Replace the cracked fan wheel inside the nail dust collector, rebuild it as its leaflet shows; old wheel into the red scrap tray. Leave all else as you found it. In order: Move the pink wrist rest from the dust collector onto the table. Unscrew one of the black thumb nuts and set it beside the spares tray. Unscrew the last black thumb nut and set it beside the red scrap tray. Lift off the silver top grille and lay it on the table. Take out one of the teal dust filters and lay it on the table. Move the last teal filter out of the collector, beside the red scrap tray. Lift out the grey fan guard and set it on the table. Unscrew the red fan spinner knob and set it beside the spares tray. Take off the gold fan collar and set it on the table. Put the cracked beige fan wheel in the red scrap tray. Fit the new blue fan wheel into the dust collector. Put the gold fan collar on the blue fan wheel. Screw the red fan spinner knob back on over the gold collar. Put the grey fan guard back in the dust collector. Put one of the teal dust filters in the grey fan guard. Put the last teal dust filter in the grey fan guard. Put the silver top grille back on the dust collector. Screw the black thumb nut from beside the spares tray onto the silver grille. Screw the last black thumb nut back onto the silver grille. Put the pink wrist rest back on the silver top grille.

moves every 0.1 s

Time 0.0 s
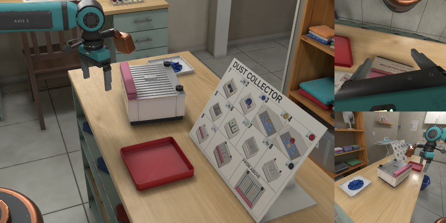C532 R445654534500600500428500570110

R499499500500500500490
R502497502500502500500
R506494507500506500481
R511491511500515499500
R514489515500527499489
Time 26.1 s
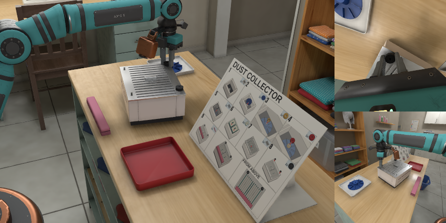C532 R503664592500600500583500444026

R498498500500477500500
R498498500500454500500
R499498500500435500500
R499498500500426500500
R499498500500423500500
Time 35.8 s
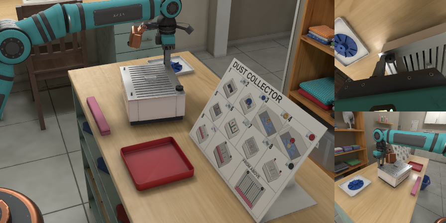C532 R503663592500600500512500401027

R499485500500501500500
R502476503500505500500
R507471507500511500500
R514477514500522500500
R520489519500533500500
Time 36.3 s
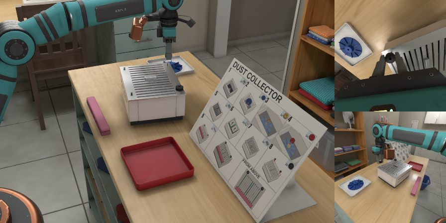C532 R505655593500600500503500400028

R522500521500542500500
R521508520500547500500
R519512518500548499500
R517514517500549499500
R517516517500549499500
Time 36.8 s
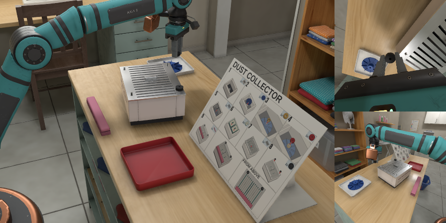C532 R513658601500600499446499416027

R516517516501549500500
R516518516501549500500
R515518515501549499500
R515519515500549499500
R514520514500549499500
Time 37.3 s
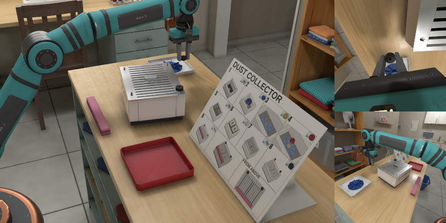C532 R520665607500600500406500466027

R514520514500549500500
R514522513500549500500
R513521513500549500500
R513522513500549499500
R512522513500549499500
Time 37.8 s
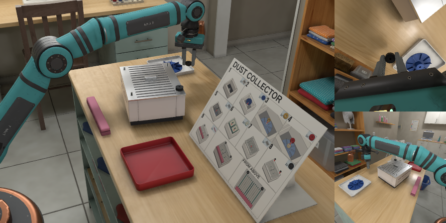C532 R525674612499600500405499531027

R512524512500548499500
R512529512500546500500
R512533511500542500500
R509533509500531500500
R505531506500519499500
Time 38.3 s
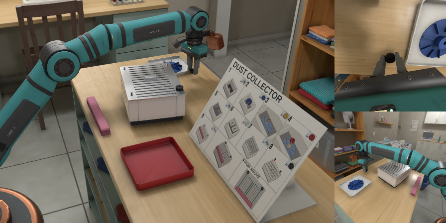C532 R530686617499600500438499579027

R501524503500509499500
R499517501
R499510500
hold
hold
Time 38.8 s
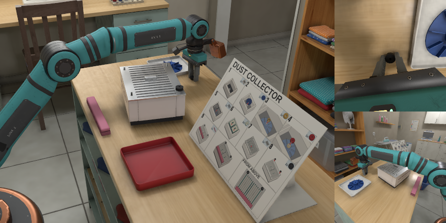C532 R531693618500600500445500583027

hold
R499499500500500500518
hold
hold
hold
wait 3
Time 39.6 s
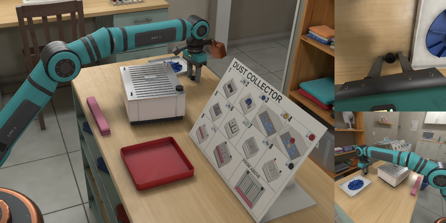C532 R531693618500600500445500583045

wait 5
R498497500
hold
hold
R499490500
R498481498
R497464491500501500500
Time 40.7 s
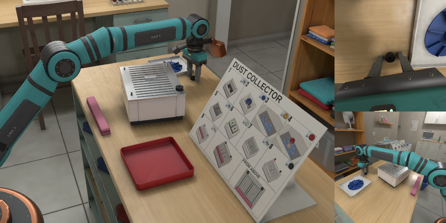C532 R531691618500600500445500583045

R493452479500502500500
R489445459500506500500
R484446441500511500500
R481451427500515500500
R479455420500518500500
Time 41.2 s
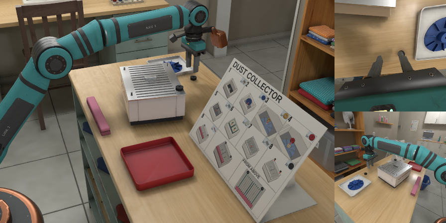C532 R528673602500600500453500588045

R478457417500519500500
R478459415499519500500
R478459415499519500500
R478460415499519500500
R479463417499518500500
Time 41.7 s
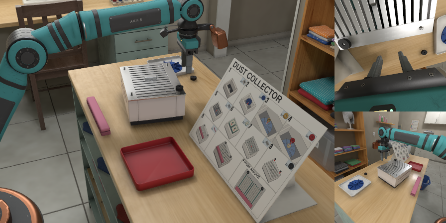C532 R520658570500600501476499597045

R480468420499516500500
R482482431499511500500
R485497445499507500500
R490509465
R494514481
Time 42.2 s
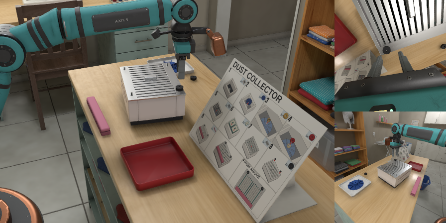C532 R514652545500600500491500600045

R497511493
hold
hold
hold
hold
R499505500
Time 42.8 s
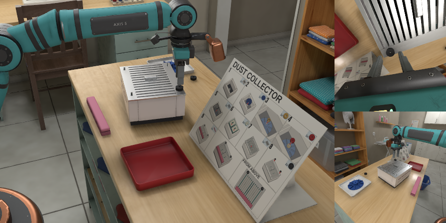C532 R514655543500600500492500600045

R499511500
R499517500
R498520500
R498518500
R498515500
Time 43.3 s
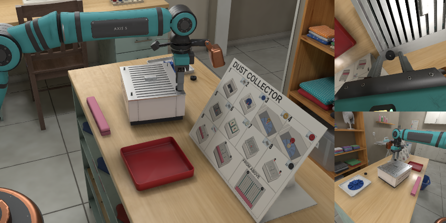C532 R514661543499600500492500600045

R499509500
hold
hold
hold
R498498500501500499460
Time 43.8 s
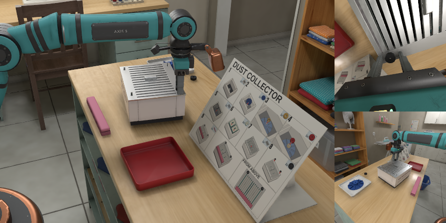C532 R514664543500600500492500600045

R498498500501500500460
R498498500501500500464
R498498500500500500500
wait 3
R498498500500480500500
R498498500500459500500
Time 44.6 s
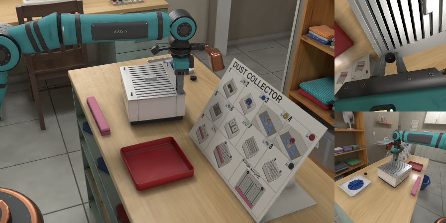C532 R514664543500600500489500599027

R498497500500441500500
R498497500500433500500
R498497500500431500500
R498497500500431500500
R498497500500431500500
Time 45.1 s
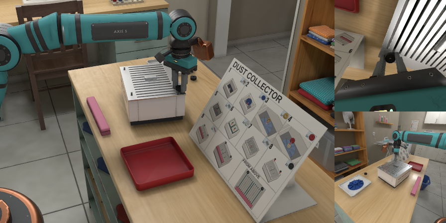C532 R514664543500600500419500558027

R498497500500431500500
R498497500500431500500
R498497500500431500500
R498497500500431500500
R498497500500431500500
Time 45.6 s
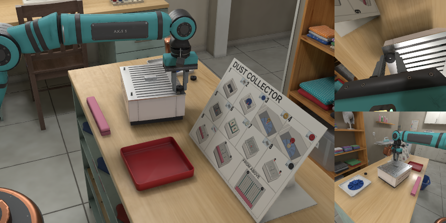C532 R514664543500600500404500471027

R498497500500431500500
R498497500500434500510
R498497500500451500500
R498497500500471500500
hold
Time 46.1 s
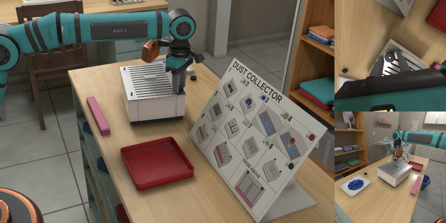C532 R514663543500600500452500412037

R500500500500500500500
R499499500500520500500
R499499500500541500500
R499499500500557500500
R499499500500565500500
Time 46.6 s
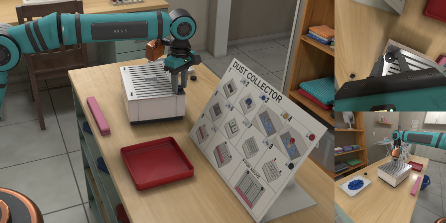C532 R514664543500600500429500430037

R499499500500568500500
R498498500500569500500
R498498500500569500500
R498498500500569499500
R498499500500569499500
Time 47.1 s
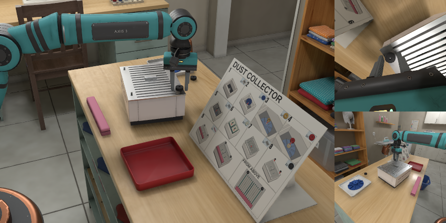C532 R514664543499600500401499513037

R498499500500569499500
R499498500500569499500
R499498500500570500500
R499498500500570500500
R498498500500566500500
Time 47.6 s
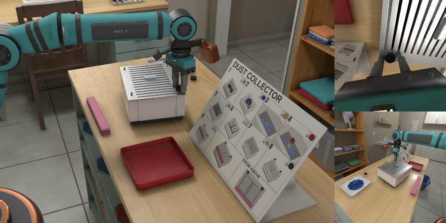C532 R514664543499600500451499587037

R498498500500549499500
hold
hold
hold
R499499500
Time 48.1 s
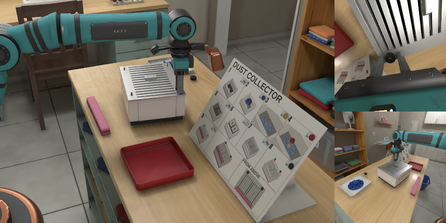C532 R514664543500600500492500600037

hold
R499499500500500500464
hold
hold
hold
R499498500500497500500
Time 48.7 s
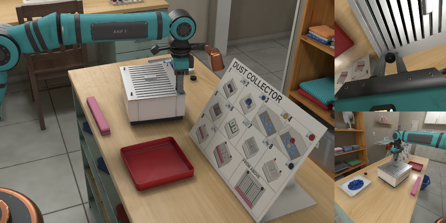C532 R514664543500600500492500600027

R499498500500479500500
R499498500500459500500
R499498500500443500500
R499498500500435500500
R499498500500432500500
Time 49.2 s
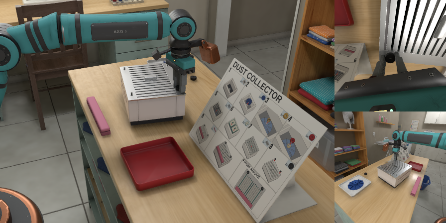C532 R514664543500600500438500579027

R499497500500431500500
R499498500500431500500
R499498500500431500500
R498498500500431499500
R498498500500431499500
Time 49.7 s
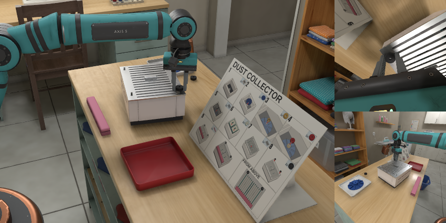C532 R514664543500600500400500498027

R498497500500431499500
R498497500500430500500
R498497500500430500500
R498497500500434500510
R498497500500451500500
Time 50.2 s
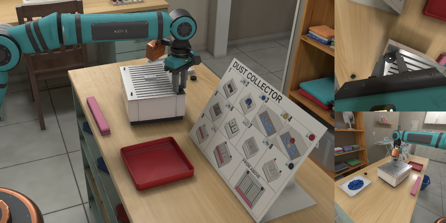C532 R514664543500600500440500420037

hold
R499499500
R499500500500500500500
R499499500500520500500
R499499500500541500500
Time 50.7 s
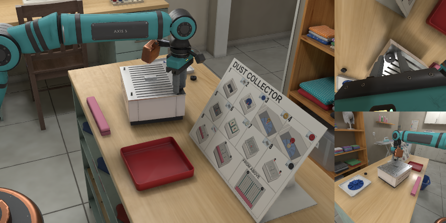C532 R514664543499600500447500415037

R499499500500557500500
R499499500500565500500
R498499500500568499500
R498498500500569499500
R498498500500569499500
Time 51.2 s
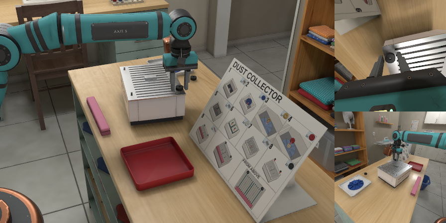C532 R514664543500600500401500485037

R499498500500569500500
R499498500500569500500
R499498500500569500500
R498498500500569500500
R498498500500570499500
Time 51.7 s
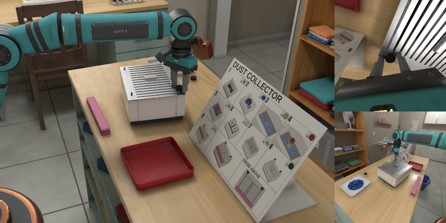C532 R514664543499600500429499570037

R498499500500570499500
R499499500500566500500
R499498500500548500500
R499498500500528500500
hold
